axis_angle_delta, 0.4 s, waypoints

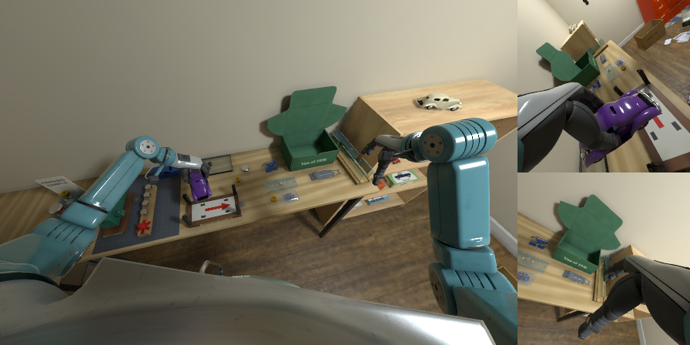R 473 -276 1112, 0 0 -100, 100 0 0, 96, tips 15 -12 123, 21 106 124, 4 106 125. L 453 301 956, 0 0 -100, -53 85 0, 44, tips 15 -13 124, 21 -72 125, 4 -71 125. Base. Head 8 53. Camera 100 10 1511, 60 8 -80, 14 -99 0

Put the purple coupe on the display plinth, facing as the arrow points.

right position: 0.0 0.0 0.0
left position: -1.1 -1.0 0.0; rotation: 0.00 0.02 -1.00 18.3; gripper: 2.9; thumb: 0.1 -1.7 -0.3; index: 0.0 1.1 -0.2; middle: 0.0 0.5 -0.2
